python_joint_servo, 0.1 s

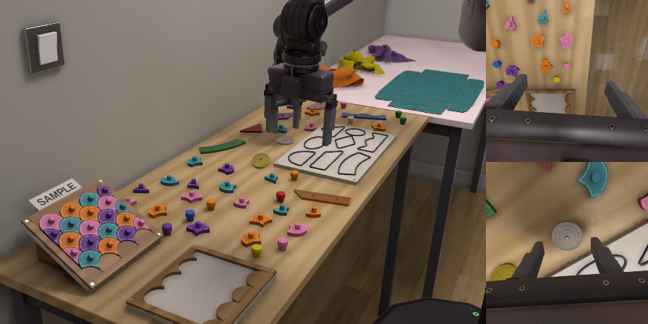R joints 78 16 -110 59 -64 2 1, 560 -123 48, 0 0 -100, -72 -69 0, 66. L joints 129 64 -142 98 -71 14 -172, 463 409 236, 0 -1 -100, -93 36 0, 110. Torso joints 843. Base. Camera 354 1403 609, 19 -89 -40, -98 -22 1
right.servo_j([1.364, 0.274, -1.918, 1.024, -1.123, 0.029, 0.024])
right.gripper.move(0.066)
left.servo_j([2.248, 1.109, -2.482, 1.706, -1.244, 0.247, -3.008])
left.gripper.move(0.110)
torso.move(0.843)
base.move(0.000, 0.000, 0.000)

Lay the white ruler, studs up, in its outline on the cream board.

right.servo_j([1.349, 0.266, -1.923, 1.004, -1.111, 0.028, 0.017])
left.servo_j([2.248, 1.108, -2.482, 1.705, -1.244, 0.247, -3.008])
